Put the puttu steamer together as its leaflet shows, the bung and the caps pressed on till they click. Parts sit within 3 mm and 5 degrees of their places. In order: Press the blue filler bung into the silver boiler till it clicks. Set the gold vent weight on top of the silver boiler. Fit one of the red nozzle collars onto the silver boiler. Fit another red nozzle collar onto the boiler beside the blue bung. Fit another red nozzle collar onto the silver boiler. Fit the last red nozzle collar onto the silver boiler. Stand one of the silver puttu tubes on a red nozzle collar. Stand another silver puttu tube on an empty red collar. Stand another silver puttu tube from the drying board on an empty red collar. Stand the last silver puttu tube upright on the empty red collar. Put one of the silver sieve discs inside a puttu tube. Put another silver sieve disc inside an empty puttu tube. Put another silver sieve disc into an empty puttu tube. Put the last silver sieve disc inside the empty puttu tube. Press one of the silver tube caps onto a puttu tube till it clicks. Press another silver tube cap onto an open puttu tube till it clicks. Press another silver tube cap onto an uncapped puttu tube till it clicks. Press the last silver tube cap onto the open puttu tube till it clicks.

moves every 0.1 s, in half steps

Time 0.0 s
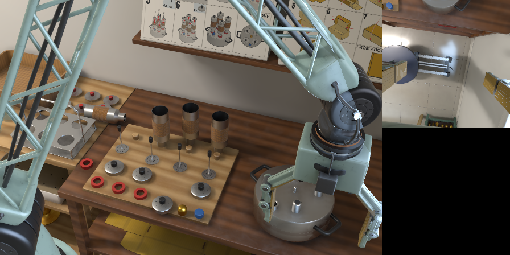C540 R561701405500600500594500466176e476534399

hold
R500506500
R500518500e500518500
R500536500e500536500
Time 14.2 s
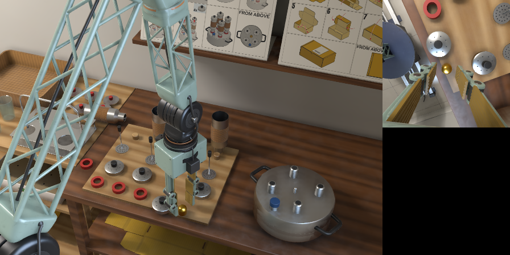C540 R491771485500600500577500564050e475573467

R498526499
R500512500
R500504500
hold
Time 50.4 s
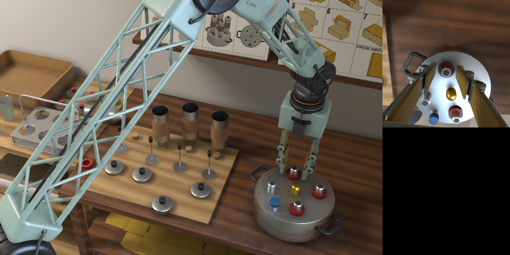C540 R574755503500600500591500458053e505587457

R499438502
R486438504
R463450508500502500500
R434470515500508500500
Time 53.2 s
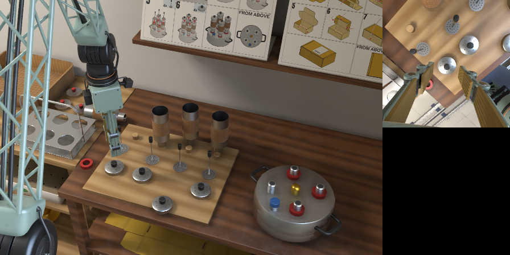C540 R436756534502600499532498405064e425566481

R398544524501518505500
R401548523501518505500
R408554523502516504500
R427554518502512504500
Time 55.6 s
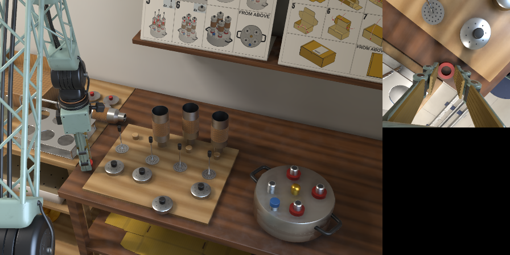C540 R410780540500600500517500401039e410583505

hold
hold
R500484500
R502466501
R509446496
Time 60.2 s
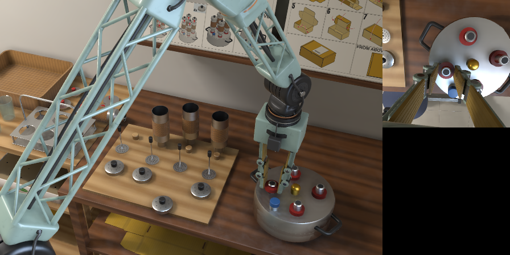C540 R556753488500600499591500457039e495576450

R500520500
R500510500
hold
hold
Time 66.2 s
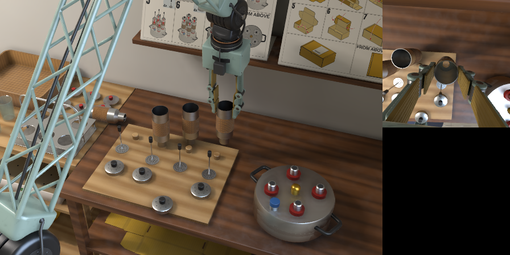C540 R525734550503600506591500458055e469572471

R569454429
R572460428
R573462427
R573464427
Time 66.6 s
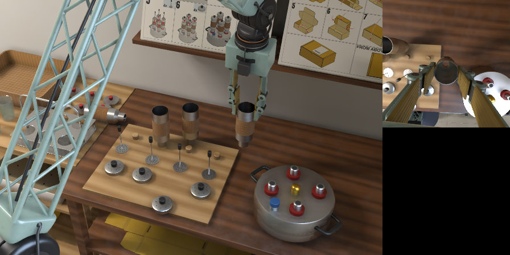C540 R541724534502600507591501458055e474569460

R573464427
R570464427
R570466427
R573468427
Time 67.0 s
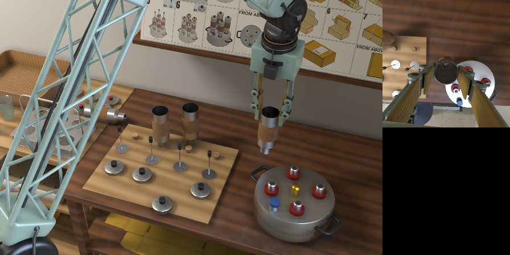C540 R556716518502600507591501458055e478567450

R575474426
R575478423
R575482423
R576490421
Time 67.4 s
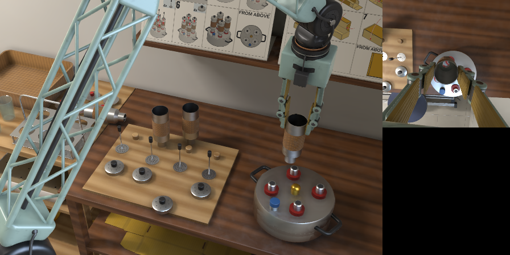C540 R570712504502600507591501458055e485567442

R576498424498500499500
R571508430
R561516438
R540524459
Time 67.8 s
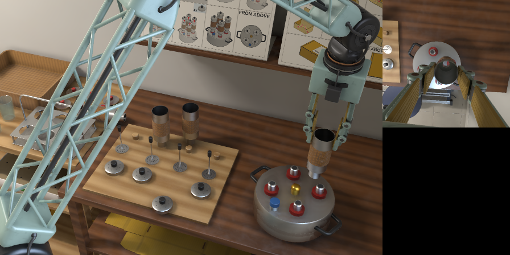C540 R587712488501600507591502458055e494570436

R521528480
R506518494
hold
hold
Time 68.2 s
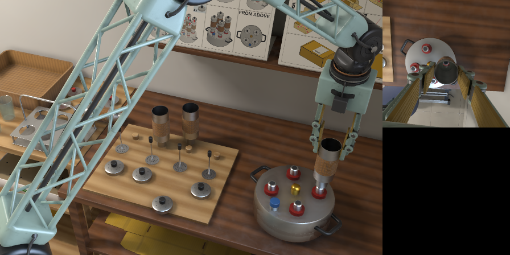C540 R590716485502600506591501458055e496572435

hold
hold
R500508500
R498518499
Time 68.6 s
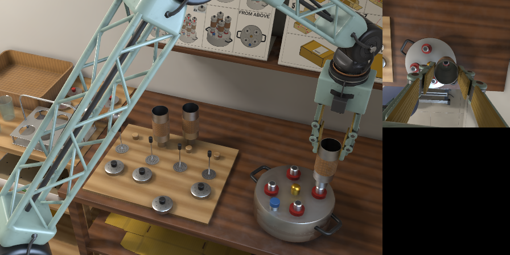C540 R590717485502600506591500458055e497572436

R500528500
R498528499
R500526500
R500518500
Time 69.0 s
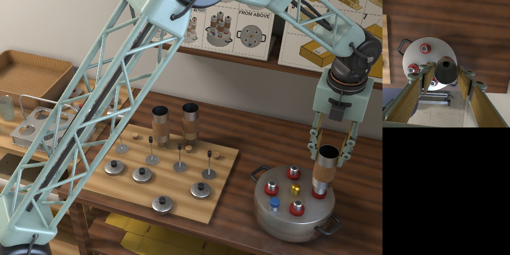C540 R590723485502600506591501458055e499574437

R500508500
hold
R500500500
hold
R500500500500500500512
hold
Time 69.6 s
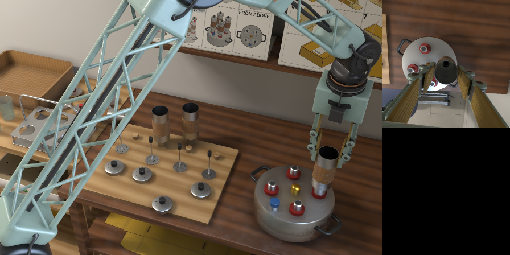C540 R590724485502600506591500458055e499574437

hold
hold
hold
hold
R500498500
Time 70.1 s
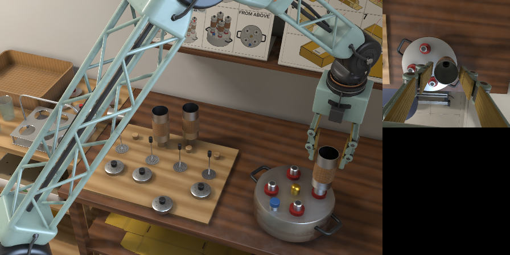C540 R590724485502600506591500458067e499574437

R500486500
R500468500
R500444500
R495432504
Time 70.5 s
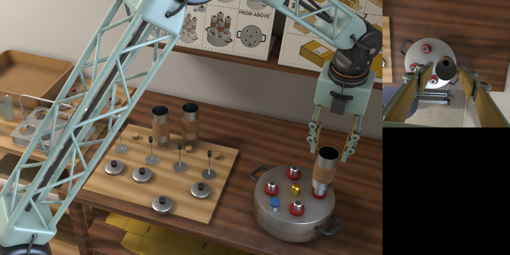C540 R590716485503600506591500458067e497572436

R481442517
R462462533
R441486554500500500500
R424500567
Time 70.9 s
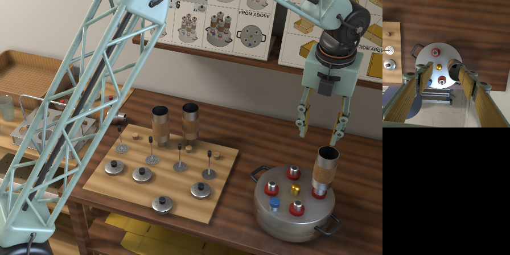C540 R580709493503600507591500458067e489567437

R416510574503500499500
R416516574502500501511
R417518572502500501500
R418520573503500502500
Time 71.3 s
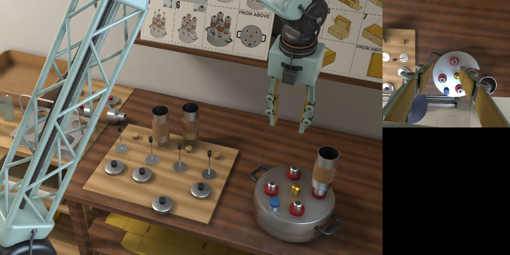C540 R563712508504600507590499457072e479564443

R417522572503500502500
R418520573504500500500
R417522575
R417520572
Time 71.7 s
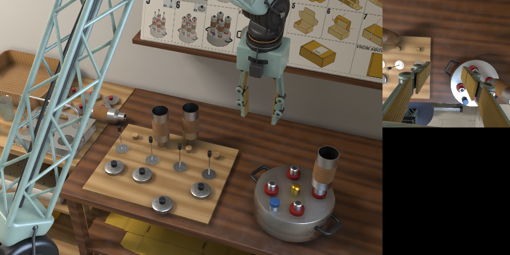C540 R545717523506600508590498457078e472563450

R418522573505498503500
R417522572
R417522572503500502500
R417522575504500500500
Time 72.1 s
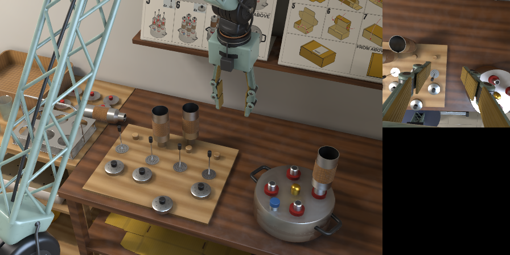C540 R528721538506599509590499457078e465564458

R418522573
R418522573
R418524573503500502500
R419526571
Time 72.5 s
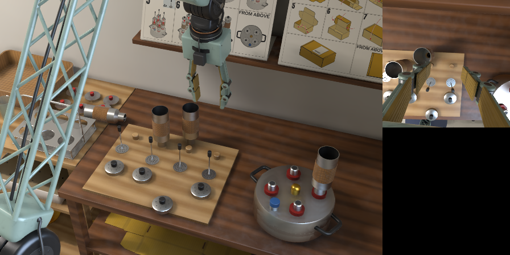C540 R510726554507599510590498457078e457566468

R421532568506500501500
R430538561
R453538542
R475532523
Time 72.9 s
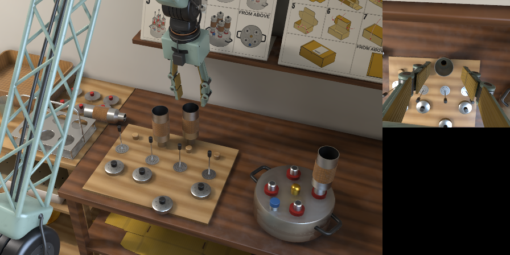C540 R498733565507599511590498457078e452569477

R493520508
hold
hold
hold
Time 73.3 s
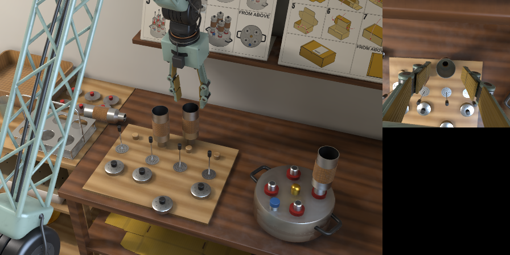C540 R497735565506599512590500457078e453570478

R500500500
hold
hold
R500516500
R500532500
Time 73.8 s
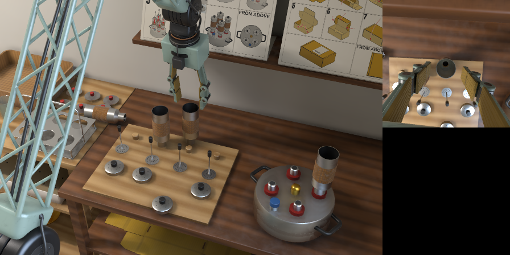C540 R497737565506599513590500457078e453571479

R500548500
R498550499
R500544500
R500530500
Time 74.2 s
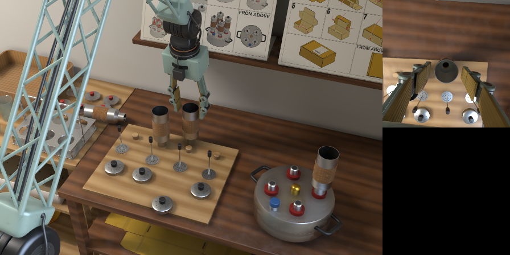C540 R497747565506599512590500457078e456575484

R500512500
hold
hold
R500500500500498500464
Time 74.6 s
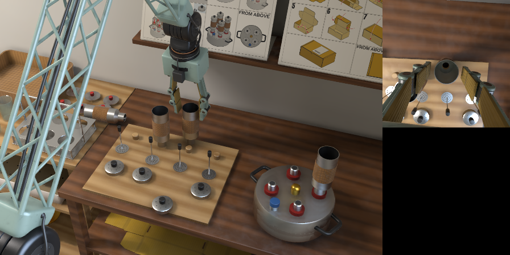C540 R497748565506599513590500457078e456576485

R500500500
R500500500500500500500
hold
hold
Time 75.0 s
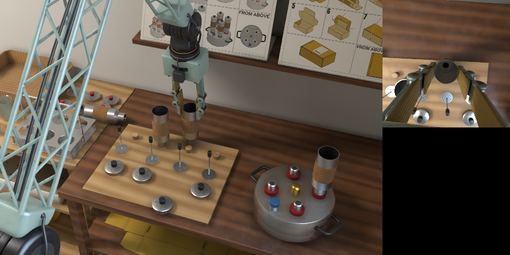C540 R497748565506599513591500458055e456576485

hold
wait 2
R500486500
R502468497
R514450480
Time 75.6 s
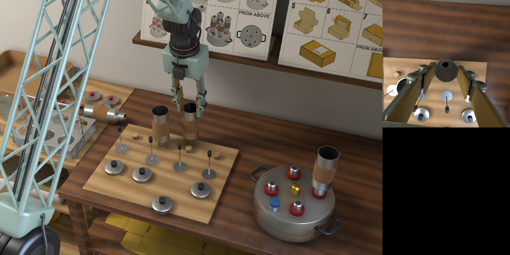C540 R497743564506599513591500458056e455574483

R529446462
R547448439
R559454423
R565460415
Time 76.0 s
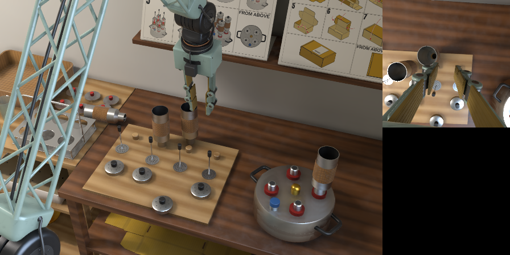C540 R508733551506599514591501458042e457567471

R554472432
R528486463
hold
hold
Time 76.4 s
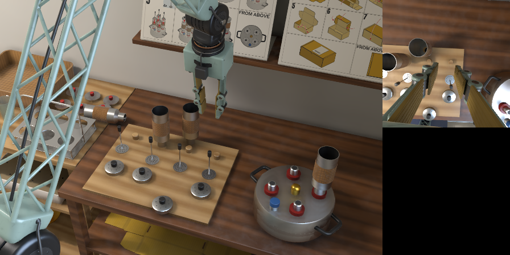C540 R513730544505599514591501458042e459564464

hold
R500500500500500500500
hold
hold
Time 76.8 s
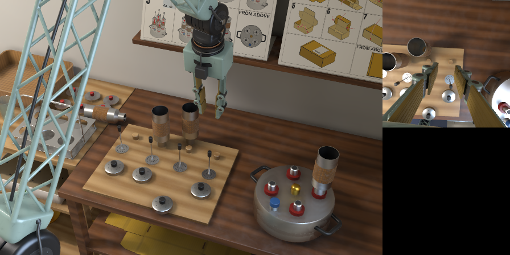C540 R513730544506599513591501458042e459564464

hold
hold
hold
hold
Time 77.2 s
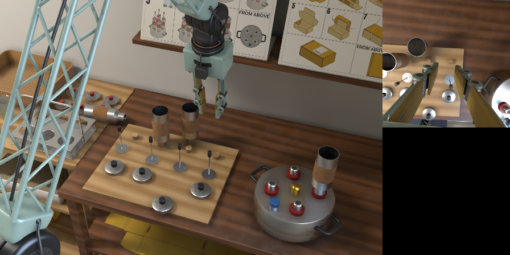C540 R513730544506599513591501458042e459564464

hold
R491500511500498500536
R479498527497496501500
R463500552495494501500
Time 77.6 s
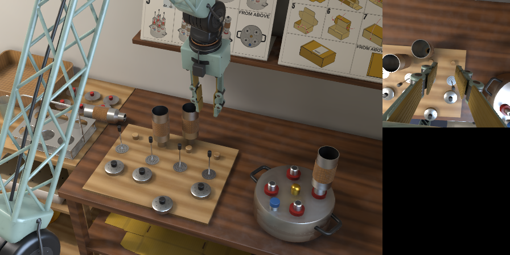C540 R511730546505599513591501459046e458565465

R450502570492492502500
R444510576492490502500
R447518571494490503500
R464524551496494502500
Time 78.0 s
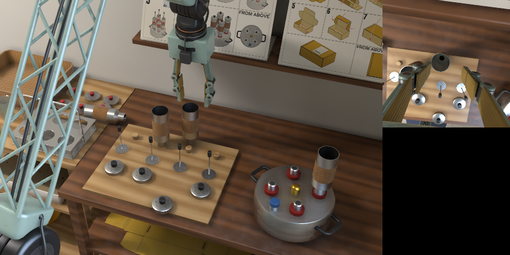C540 R499732563503600506594499466078e455570477

R480524526
R493516508
hold
hold
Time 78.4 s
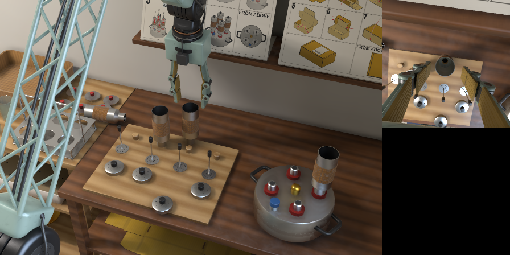C540 R498735565503600506594499466078e454573481

R500498500
hold
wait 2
R498516503
R497532505
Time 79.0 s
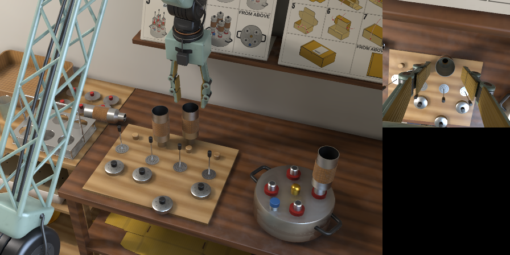C540 R497736565503600507594500466078e455573481

R497548505
R499550502
R500542500
R500532500
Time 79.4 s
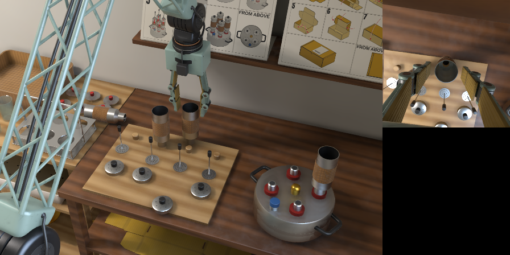C540 R497746566502600506594500466078e457578486

hold
R500504500
hold
R500500500500500500464
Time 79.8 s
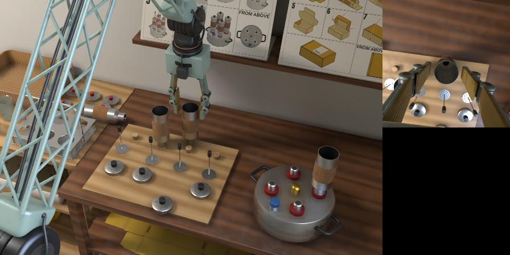C540 R497748566503600506594500466078e457578487

hold
hold
hold
hold
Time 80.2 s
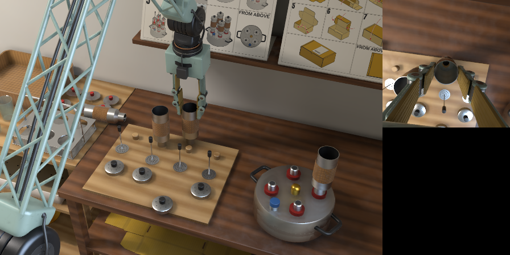C540 R497748565502600506594500466055e457578487

hold
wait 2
R500486500
R504468498
R516450481
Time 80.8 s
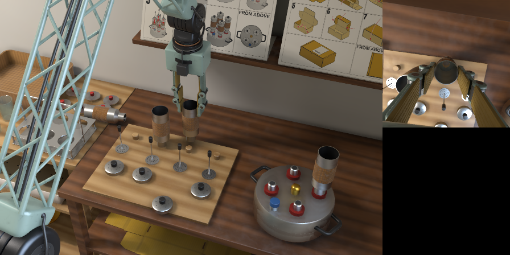C540 R498743565503600506594500466055e457577486

R530444460
R546448437
R559452423
R564460417
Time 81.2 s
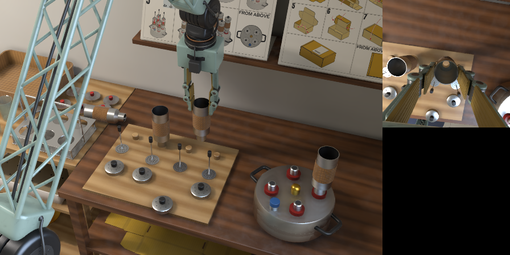C540 R508733552502600508594501466055e459570474

R565464413
R566466414
R565466413
R566466414
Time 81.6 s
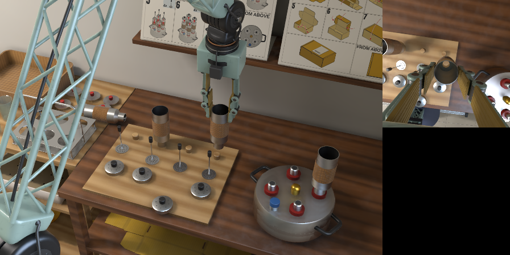C540 R520727536502600508594501466055e463564460

R566466414
R566466414
R566466414
R566468414
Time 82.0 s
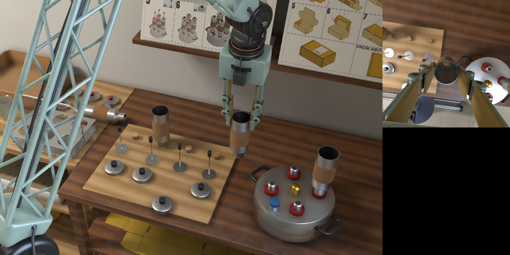C540 R536719516502600508594501466055e466560448

R567468412
R567468412
R567472412
R567478412
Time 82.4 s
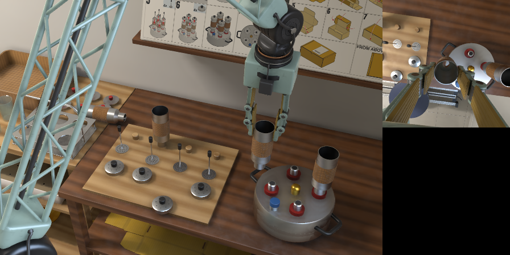C540 R548713500502600508594501466055e470558438

R569482408
R569488408
R570496411
R565506415
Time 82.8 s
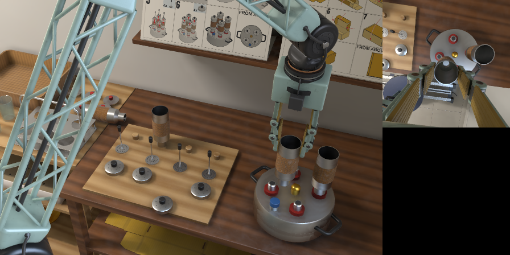C540 R564711479501600508594501466055e476558429

R559516423
R540526447
R522530474
R507520492
